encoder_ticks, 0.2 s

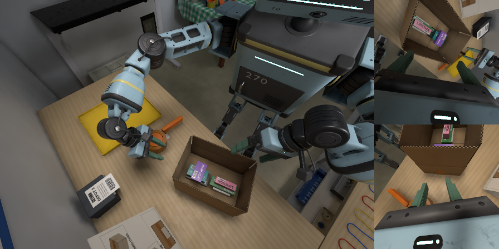R joints 114 32 -115 54 -34 86 73, 565 -219 173, -32 56 -77, 88 48 -1, 44. L joints 103 35 -66 116 -94 85 108, 453 58 296, 23 -41 -88, 43 -77 47, 108. Torso joints 466. Base. Camera 717 0 782, -43 -29 -85, -56 83 0
3350,2412,743,2664,1664,3021,2884,44,3220,2445,1301,3363,976,3010,3282,108,466,0,0,2048

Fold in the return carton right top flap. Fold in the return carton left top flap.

3350,2412,743,2663,1664,3022,2884,44,3220,2446,1301,3364,976,3010,3282,108,466,8,34,2015
